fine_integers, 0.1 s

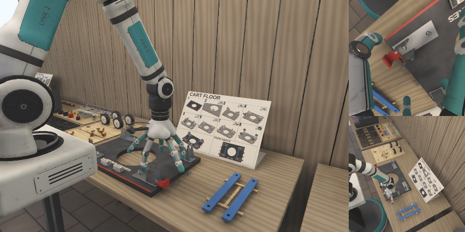R 419 -86 104, -1 0 -100, 100 3 -1, 147, tips 0 -79 147, 112 -36 129, 48 66 147, -49 67 147, -113 -36 129. Base. Camera -108 -543 464, 77 58 -28, 60 -80 1
41900,-8563,10448,-21799,-22472,78,14660,0,-7889,14683,11246,-3626,12870,4838,6623,14655,-4883,6710,14705,-11284,-3646,12906,0,0,0

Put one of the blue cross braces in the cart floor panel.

42707,-10850,10808,-20634,-23657,66,13112,0,-7303,14685,11252,-3636,12859,4238,5731,14655,-4285,5864,14705,-11299,-3641,12893,2,3,0
